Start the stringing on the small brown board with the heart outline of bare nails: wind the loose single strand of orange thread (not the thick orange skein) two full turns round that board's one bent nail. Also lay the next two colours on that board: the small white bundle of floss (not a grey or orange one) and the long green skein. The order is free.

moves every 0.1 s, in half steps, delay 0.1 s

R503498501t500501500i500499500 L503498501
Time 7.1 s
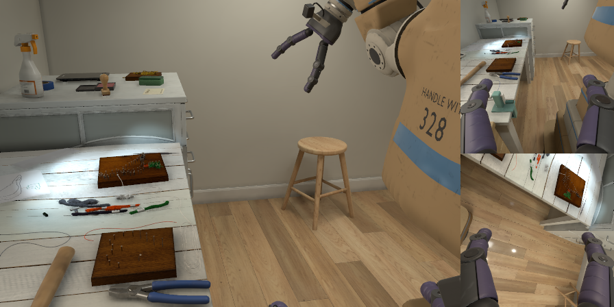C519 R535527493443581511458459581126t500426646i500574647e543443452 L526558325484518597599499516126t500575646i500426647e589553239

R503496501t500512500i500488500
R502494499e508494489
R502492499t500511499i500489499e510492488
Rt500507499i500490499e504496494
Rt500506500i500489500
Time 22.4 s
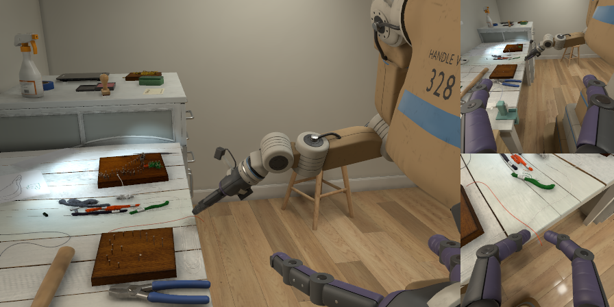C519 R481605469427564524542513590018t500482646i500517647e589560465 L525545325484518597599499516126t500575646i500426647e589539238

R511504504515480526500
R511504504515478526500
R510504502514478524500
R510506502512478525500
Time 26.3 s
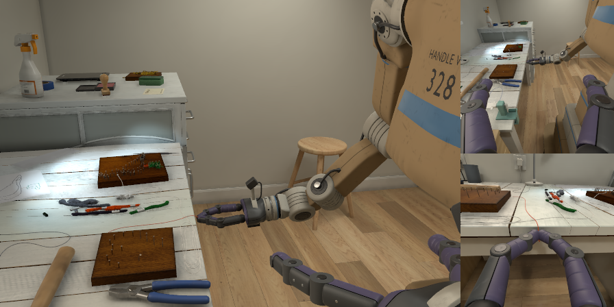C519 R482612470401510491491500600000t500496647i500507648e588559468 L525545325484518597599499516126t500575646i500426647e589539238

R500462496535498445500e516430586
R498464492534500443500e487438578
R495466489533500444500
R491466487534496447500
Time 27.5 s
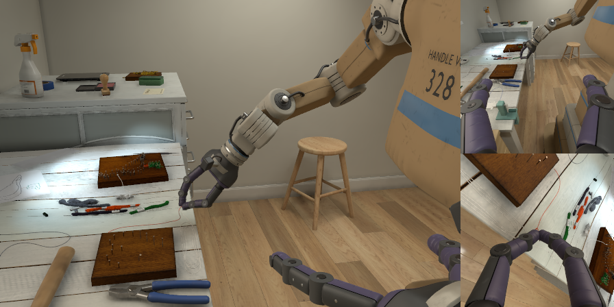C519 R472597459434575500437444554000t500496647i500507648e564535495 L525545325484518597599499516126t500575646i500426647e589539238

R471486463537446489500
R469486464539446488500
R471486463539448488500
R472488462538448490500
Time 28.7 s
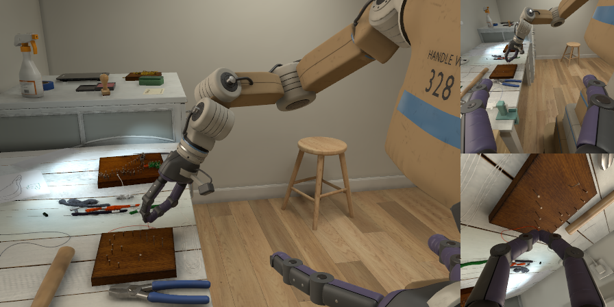C519 R457593436446584493450461423000t500496647i500507648e534535481 L525545325484518597599499516126t500575646i500426647e589539238

R492500470526442503500
R493500472527442505500
R492498470527440505500
R492498470527440505500
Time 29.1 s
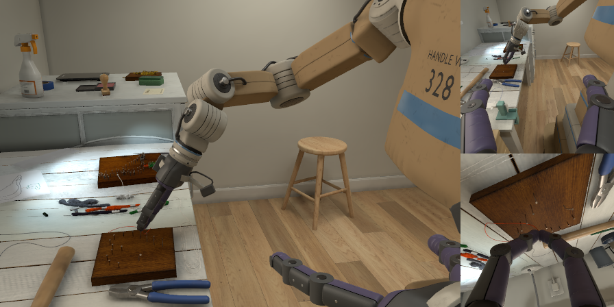C519 R455594430448585486490478403000t500496647i500507648e530533479 L525545325484518597599499516126t500575646i500426647e589539238

R490500471527442505500
R491500473524446504500
R496498482516466501500
R502496495507486501500
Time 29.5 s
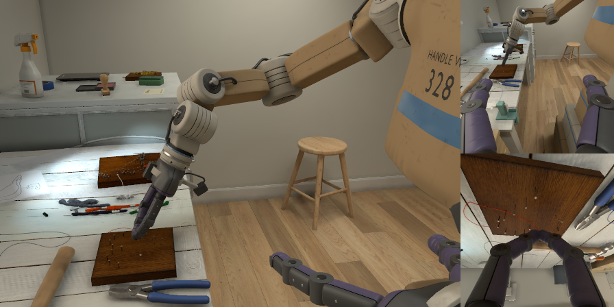C519 R452594423453586481532497405000t500496647i500507648e524531475 L525545325484518597599499516126t500575646i500426647e589539238

hold
R503498501
R499500498
R492510488
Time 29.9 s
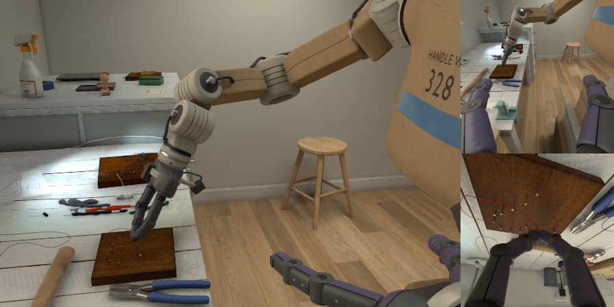C519 R452594422454587481538500408000t500496647i500507648e523530474 L525545325484518597599499516126t500575646i500426647e589539238

R484518477498502501500
R489520465
R499518458
R513512458
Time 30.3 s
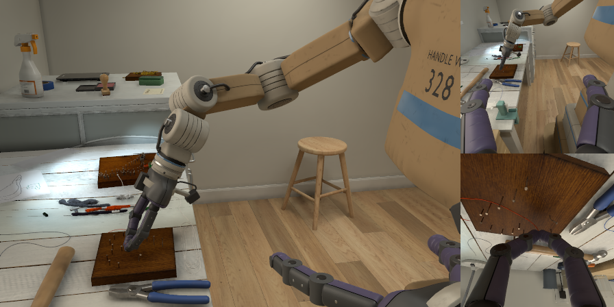C519 R450598418454587481538500407000t500496647i500507648e522533470 L525545325484518597599499516126t500575646i500426647e589539238

R523504460
R531500463
R535498467
R537496489
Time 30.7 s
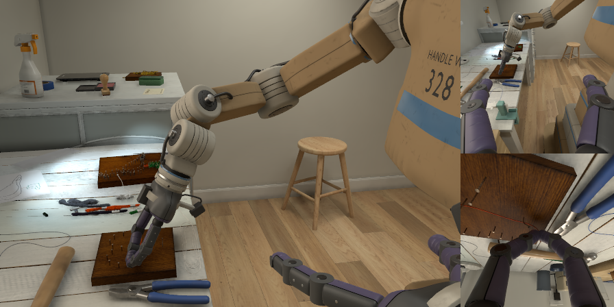C519 R454600409453586481537500407000t500496647i500507648e521536466 L525545325484518597599499516126t500575646i500426647e589539238

R537498513
R532498533
R519498544
R504498549
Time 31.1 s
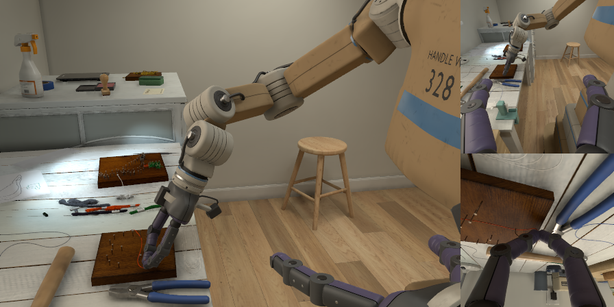C519 R461600410453586481537500407000t500496647i500507648e525537470 L525545325484518597599499516126t500575646i500426647e589539238

R491498549
R477498540
R468496529
R460496513
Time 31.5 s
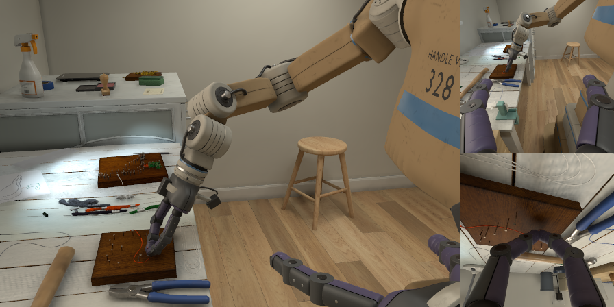C519 R459600420453586481537500407000t500496647i500507648e527534475 L525545325484518597599499516126t500575646i500426647e589539238

R458496496
R468496476
R484496463
R503496456
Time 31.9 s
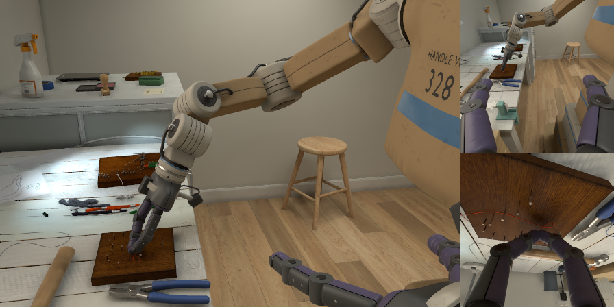C519 R451600419454586481538499407000t500496647i500507648e523534471 L525545325484518597599499516126t500575646i500426647e589539238

R516496456
R525498456500500500500
R528498462e494504483
R536498478
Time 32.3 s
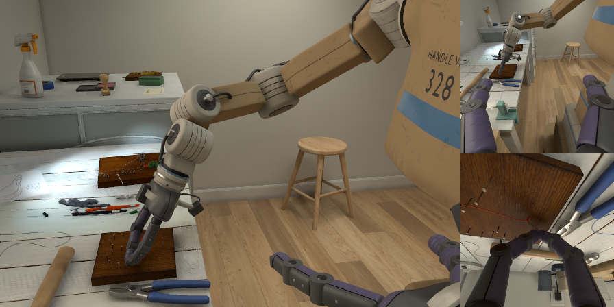C519 R453600410453586481537500407000t500496647i500507648e521536466 L525545325484518597599499516126t500575646i500426647e589539238

R541496498
R539498521
R528498538
R512498547
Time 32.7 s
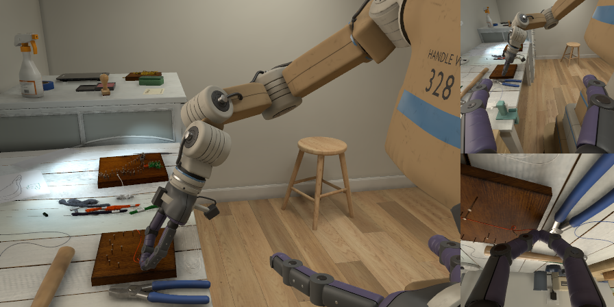C519 R460600409453586481537500407000t500496647i500507648e524536469 L525545325484518597599499516126t500575646i500426647e589539238

R498498550
R485496546
R475498539
R464498522
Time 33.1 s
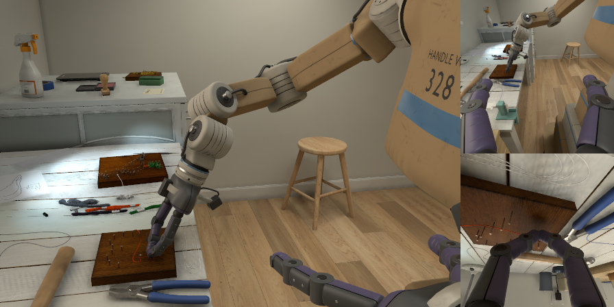C519 R460600419454586481537499407000t500496647i500507648e527534475 L525545325484518597599499516126t500575646i500426647e589539238

R457496508
R462496485
R473496469
R491496460
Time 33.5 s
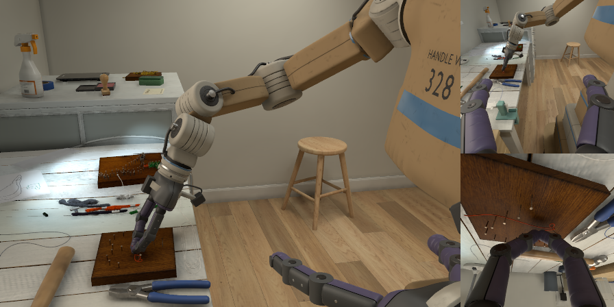C519 R451600420454587481537499407000t500496647i500507648e524533472 L525545325484518597599499516126t500575646i500426647e589539238

R507496456
R520498454
R526498458
R535498467
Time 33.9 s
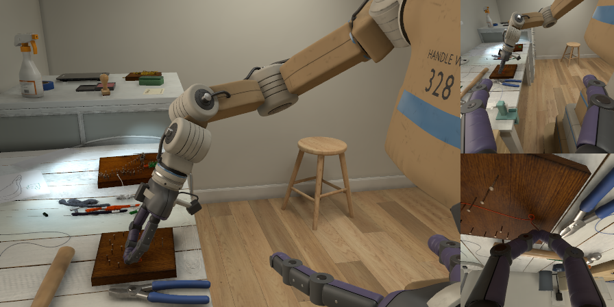C519 R452600411454586481537500407000t500496647i500507648e521535466 L525545325484518597599499516126t500575646i500426647e589539238

R539498485
R538496510
R536496532
R520498541
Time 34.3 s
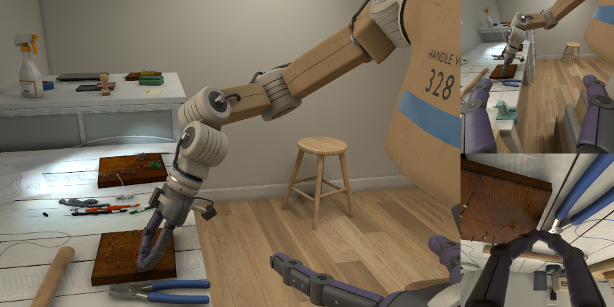C519 R459600408453586481537500407000t500496647i500507648e523537467 L525545325484518597599499516126t500575646i500426647e589539238

R505500547
R493498546
R490498538
R494496523
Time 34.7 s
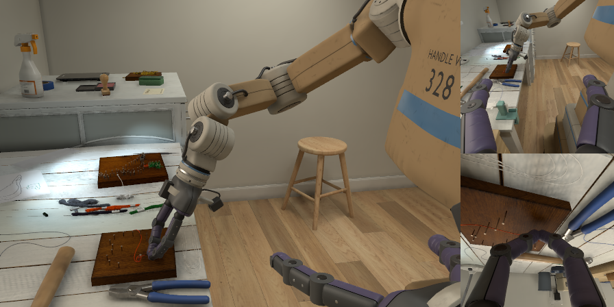C519 R461600417454586481537500407000t500496647i500507648e527535474 L525545325484518597599499516126t500575646i500426647e589539238

hold
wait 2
Rt500513493i500479489
Rt500504496i500490494
Rt500493499i500502498
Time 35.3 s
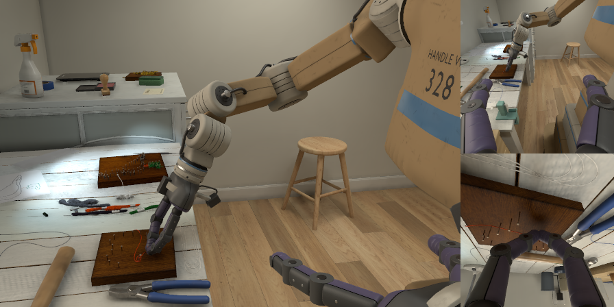C519 R460600420454586481537499407000t500496647i500507648e528534476 L525545325484518597599499516126t500575646i500426647e589539238

Rt500490500i500507499
Rt500489500i500509500
Rt500493500
Rt500498500i500503500
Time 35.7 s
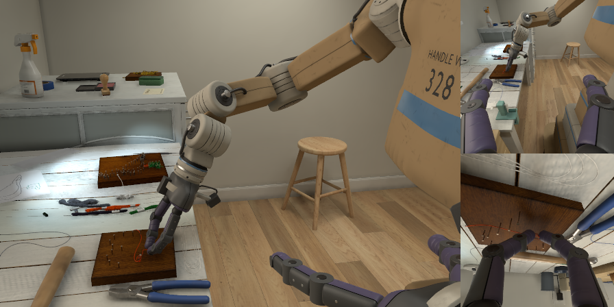C519 R460600420454586481537500407008t500487646i500511647e528534476 L525545325484518597599499516126t500575646i500426647e589539238

hold
R501496502t500501500
R501492502
R503486501
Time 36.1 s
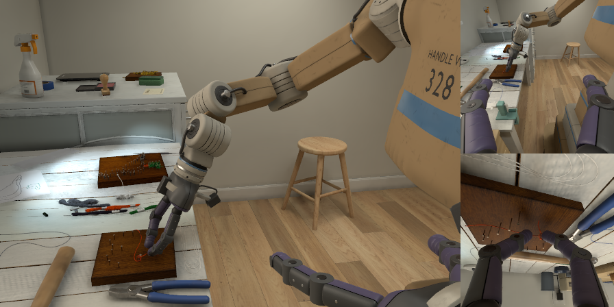C519 R460600420454586481537500407013t500485646i500514647e528534476 L525545325484518597599499516126t500575646i500426647e589539238

R502480499
R501472502
R499460507
R497454513
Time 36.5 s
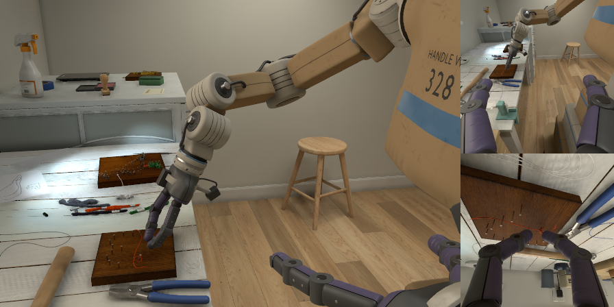C519 R460595420453586481537500407012t500485646i500514647e527532476 L525545325484518597599499516126t500575646i500426647e589539238

R495458518
R496472515
R499486507
hold
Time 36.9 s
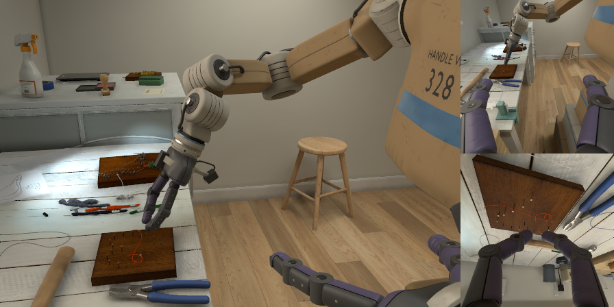C519 R459588423454586481537499407012t500485646i500514647e526529478 L525545325484518597599499516126t500575646i500426647e589539238

hold
hold
R499500498492526497500t500505500i500495500
R498500496483552493500
R498502496480560492500t500505500i500495500
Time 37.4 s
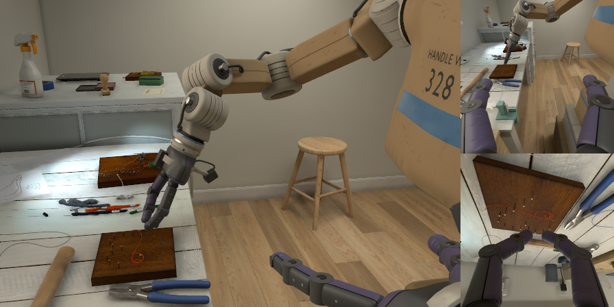C519 R458588423453586482530497405011t500486646i500514647e525529478 L525545325484518597599499516126t500575646i500426647e589539238

R498502496479562493500t500505500i500495500
R496500497479562493500t500505500i500495500
R496500497480560492500t500503500i500497500e476492474
R496500496480562492500t500504498i500494497e468476480
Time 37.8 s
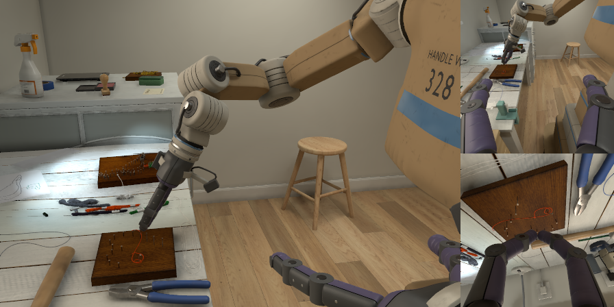C519 R457589423452587490485481403000t500493646i500508647e523532472 L525545325484518597599499516126t500575646i500426647e589539238

R496502497479562493500t500504498i500493497e467470478
R498502496479562493500e469472477
R498500496479562493500e469470473
R496500497480562492500e469468473
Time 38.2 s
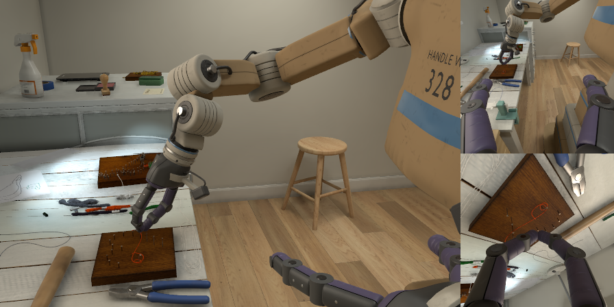C519 R456590422455589498443469424000t500494646i500507646e517527468 L525545325484518597599499516126t500575646i500426647e589539238

R496502497479562490500e471468472
R497502499479562493500i500495498e474468475
R497500499479560493500t500503499e477468476
R497500499479560493500e479470475
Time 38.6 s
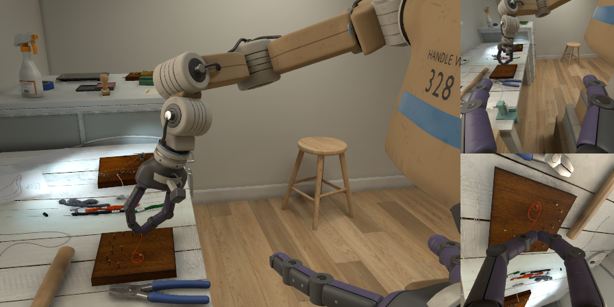C519 R455591421461592504414465463000t500494646i500507647e511520463 L525545325484518597599499516126t500575646i500426647e589539238

R496504497480560492500e481472476
R496512497483552493500
R495520498487542495500
R497528499492522497500t500503498
